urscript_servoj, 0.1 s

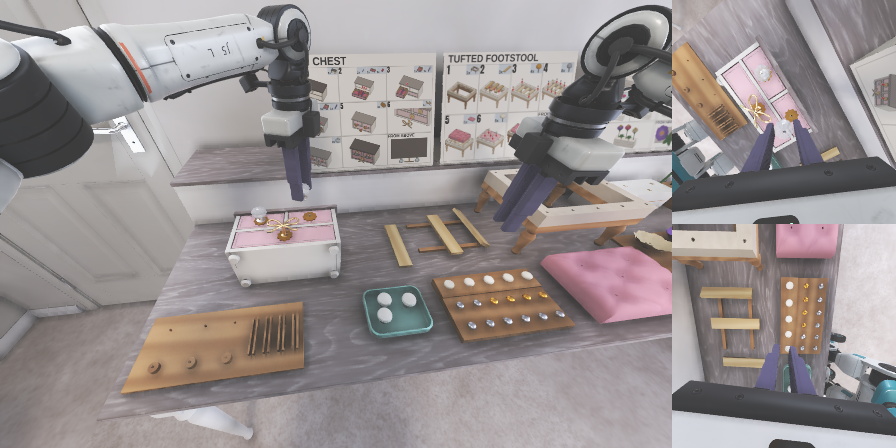R joints 103 56 -83 94 -82 107 -50, 471 -320 213, 1 0 -100, -100 0 -1, 17. L joints 110 8 -101 53 -70 96 116, 568 76 217, -1 0 -100, 95 -30 -1, 35. Torso joints 294. Base. Head 0 42. Camera 154 0 489, 74 0 -67, 0 -100 0
servoj([1.7898, 0.9736, -1.4490, 1.6332, -1.4291, 1.8602, -0.8791]) # right
rq_move(220) # right
servoj([1.9135, 0.1479, -1.7561, 0.9229, -1.2145, 1.6806, 2.0314]) # left
rq_move(185) # left
set_torso([0.294])
set_base([0.000, 0.000, 0.0000])
set_head([0.0016, 0.7342])

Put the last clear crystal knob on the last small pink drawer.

servoj([1.7900, 0.9744, -1.4485, 1.6336, -1.4279, 1.8601, -0.8791]) # right
servoj([1.8804, 0.1073, -1.7886, 0.8620, -1.2176, 1.6369, 2.2988]) # left
rq_move(255) # left
